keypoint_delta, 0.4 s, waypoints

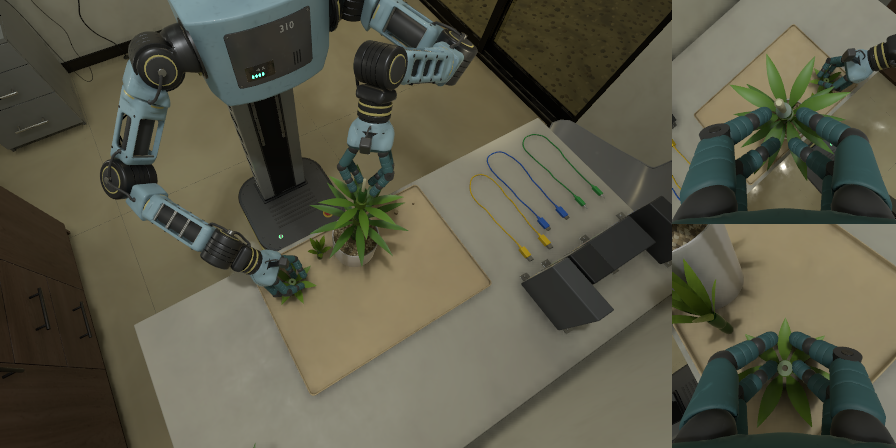R -89 864 238, 65 75 -10, -15 0 -99, 10, tips 19 -14 130, 19 13 129, -19 16 131, -19 -14 130. L 65 603 364, -6 87 -50, -97 7 23, 24, tips 19 20 129, 19 -20 131, -19 -11 128, -19 13 128. Base. Camera 908, 1 91 42, 100 -1 0

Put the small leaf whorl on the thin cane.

R491442495498501489501501510t500505498i500492497m500488495r500512495 L516465529463492498512491481t500513502i500487501m500479503r500520503 B500500500
